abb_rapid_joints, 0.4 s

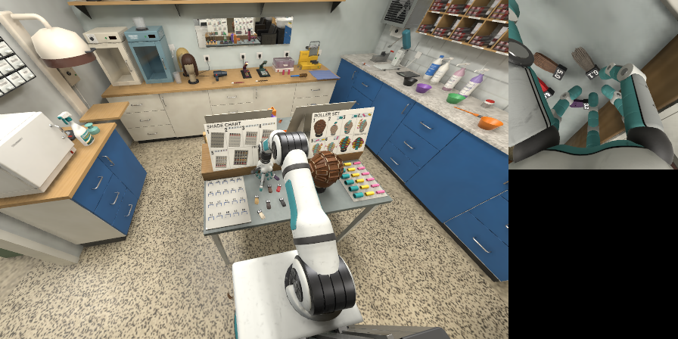R joints 2 63 72 0 45 21, 703 -26 42, -1 0 -100, 92 -39 -1, 93, tips 0 -119 127, 27 -9 147, 13 18 147, -13 18 147, -27 -9 147. Torso joints 762. Base. Head -11 48. Camera 21 172 906, 65 -13 -75, -19 -98 0
MoveAbsJ [2.4,62.9,72.5,-0.2,45.0,20.9], vmax, fine, tool0;
g_MoveTo 93.1;
Set_thumb [0.0,-118.5,127.2];
Set_index [27.1,-8.9,147.0];
Set_middle [13.3,18.2,147.1];
Set_ring [-13.2,18.4,146.9];
Set_little [-27.1,-8.9,147.0];
Set_torso [761.8];
Set_base [0.0,0.0,0.0];
Set_head [-10.8,48.2];

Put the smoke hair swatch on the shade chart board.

MoveAbsJ [1.9,64.7,72.1,0.3,43.0,20.4], vmax, fine, tool0;
g_MoveTo 93.3;
Set_thumb [0.0,-118.6,127.4];
Set_index [26.6,-9.2,146.7];
Set_middle [13.7,18.2,147.4];
Set_ring [-13.0,18.2,146.8];
Set_little [-26.6,-9.2,146.7];
Set_base [0.1,-0.1,0.0];
